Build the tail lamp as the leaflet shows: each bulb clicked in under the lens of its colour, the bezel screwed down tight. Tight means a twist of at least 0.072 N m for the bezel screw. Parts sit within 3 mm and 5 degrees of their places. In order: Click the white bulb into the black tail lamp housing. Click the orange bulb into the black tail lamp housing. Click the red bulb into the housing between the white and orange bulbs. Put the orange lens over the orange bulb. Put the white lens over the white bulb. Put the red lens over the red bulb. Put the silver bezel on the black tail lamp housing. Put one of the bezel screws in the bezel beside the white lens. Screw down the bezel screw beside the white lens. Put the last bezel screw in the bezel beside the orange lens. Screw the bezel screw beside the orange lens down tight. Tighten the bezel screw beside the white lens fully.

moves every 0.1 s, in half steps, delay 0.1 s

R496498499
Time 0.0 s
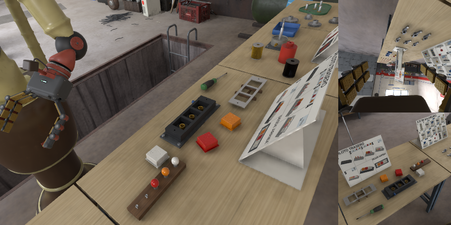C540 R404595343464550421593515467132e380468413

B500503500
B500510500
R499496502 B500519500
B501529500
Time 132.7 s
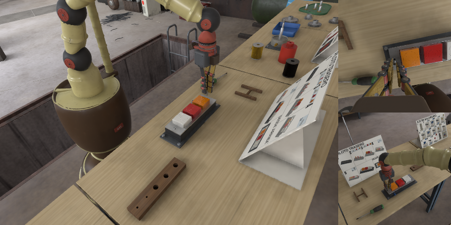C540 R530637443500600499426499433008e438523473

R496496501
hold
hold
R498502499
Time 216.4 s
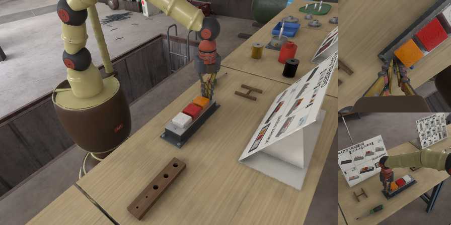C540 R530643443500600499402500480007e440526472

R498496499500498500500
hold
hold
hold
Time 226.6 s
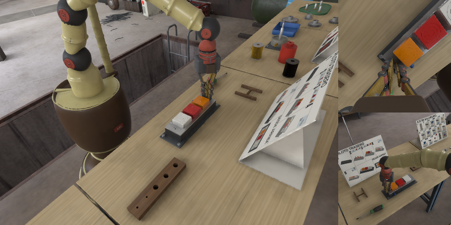C540 R530643443500600500401500488007e440526472

R500498500501556498500
R502498501501558498500
R502498499500558500500
R501498498500556500500
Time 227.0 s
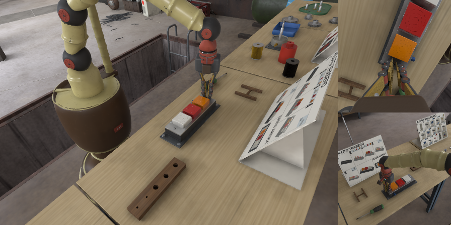C540 R531643443500600500404500528008e441526472

R501498498501556498500
R501498498501556498500
R501498498501556498500
R501498498500554500514
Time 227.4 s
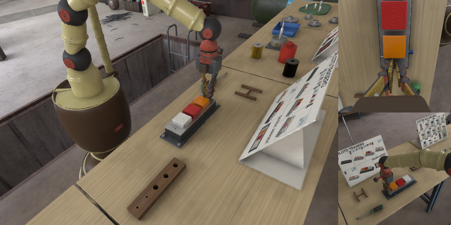C540 R531643443500600500423500563007e441526472

R501498498500534500505
R500498500500514500500
R498498499
R498500499501492498500
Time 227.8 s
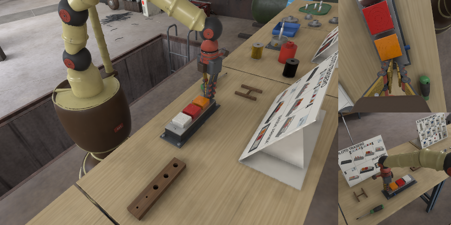C540 R532643442500600500441500581012e442526472

R496500501501452498500
R493500502500410500500
R491500503500386500500
R491500502500382500500
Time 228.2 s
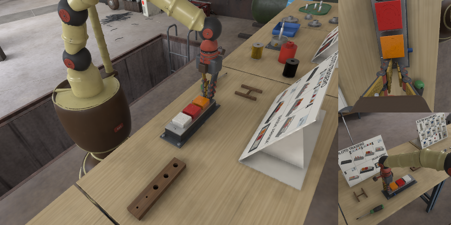C540 R531643443500600500419500559012e441526472

R490500499500380500500
R490500497500380500500
R490500497500382500500
R490500497500390500487
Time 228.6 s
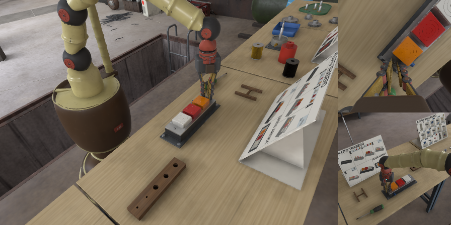C540 R530643443500600500402500479012e440526472

R494500498500428500500
R496500499500470500500
hold
hold
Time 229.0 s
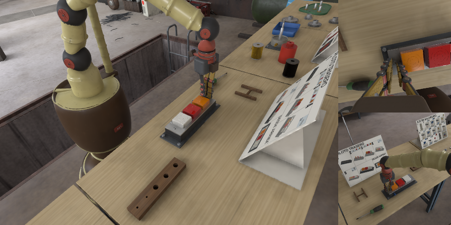C540 R529643443500600500426500433011e440525472

hold
hold
hold
hold
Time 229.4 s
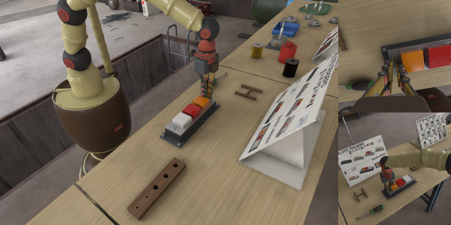C540 R529643443500600500426500432007e440525472

hold
R498500499501524498500
R500502500501548498500
R500502500500560500500
R500502500500562500500
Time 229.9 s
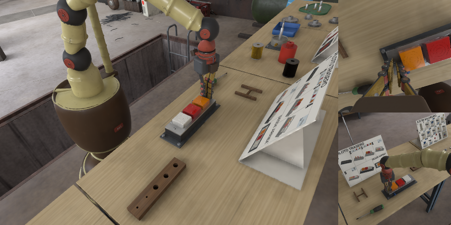C540 R530643443500600500414500448007e440525472

R500502500500562500500
R500502500501562498500
R500502500501560498500
R500502500500560500500
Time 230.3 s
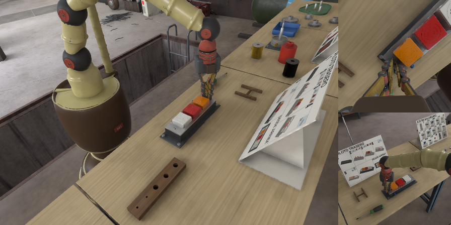C540 R530643443500600500401500488007e440526472

R502502501500562500500
R502502501500562500500
R502502501501562498500
R502502501501562498500
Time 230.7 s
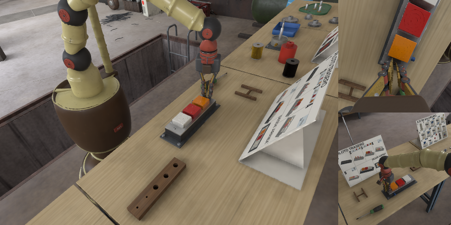C540 R531644443500600499404500529008e441526472

R502502501501562498500
R502502499501560498500
R502502499501560498500
R501502498501558498500
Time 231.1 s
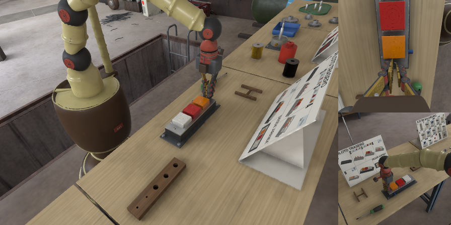C540 R531644442500600500425500566007e442526472

R501502498501538498500
hold
hold
hold
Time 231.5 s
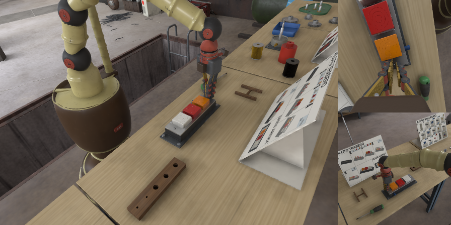C540 R532643442500600500440500580007e442526472

R500500500500508500500
R500498500500514500500
R501496498501518498500
R499496498501518498500
R499496498501514498500
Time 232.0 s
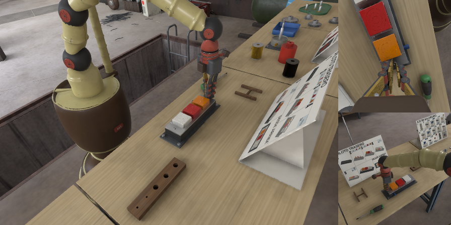C540 R532644442500600500446500584007e442527472

hold
hold
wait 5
R500496500
R500496500498500499514
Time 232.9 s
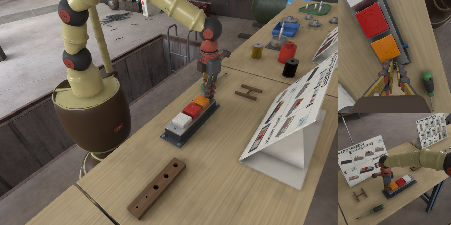C540 R532643442500600500451500587007e442526472

R500496500498500499505
hold
R500496500501500498500
R498494501
